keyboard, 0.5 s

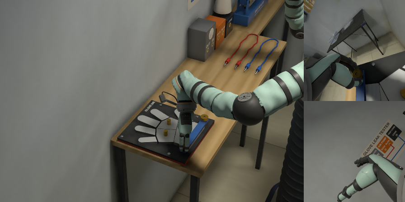R 293 614 1604, -90 -17 -41, -42 5 91, 81, tips 13 -10 103, 18 89 104, 3 89 105. L 84 1048 1143, 0 100 0, -4 0 100, 21, tips 13 -22 104, 20 -56 105, 5 -55 105. Base. Camera 1096, -1 60 80, 100 2 0

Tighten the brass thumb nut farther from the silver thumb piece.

L> e7 x15 thumb -1 6 2 index 0 -4 1 middle 0 -3 1
